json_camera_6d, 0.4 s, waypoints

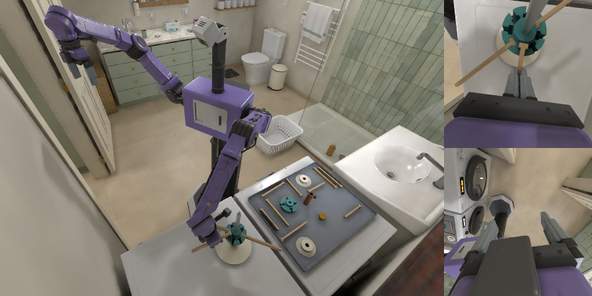R -561 -286 887, -4 71 70, -88 -36 32, 94. L -18 359 855, 24 59 77, 43 65 -63, 7. Base. Camera 1022, 4 -71 -70
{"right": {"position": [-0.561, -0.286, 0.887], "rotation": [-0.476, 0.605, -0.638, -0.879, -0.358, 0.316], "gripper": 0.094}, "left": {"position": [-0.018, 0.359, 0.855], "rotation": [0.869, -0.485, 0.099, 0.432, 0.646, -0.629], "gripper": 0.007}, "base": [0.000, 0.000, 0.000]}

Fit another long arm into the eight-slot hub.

{"right": {"position": [-0.561, -0.286, 0.887], "rotation": [-0.475, 0.606, -0.638, -0.879, -0.357, 0.316], "gripper": 0.094}, "left": {"position": [-0.019, 0.366, 0.862], "rotation": [0.871, -0.482, 0.096, 0.428, 0.647, -0.631], "gripper": 0.000}, "base": [0.000, 0.000, 0.000]}
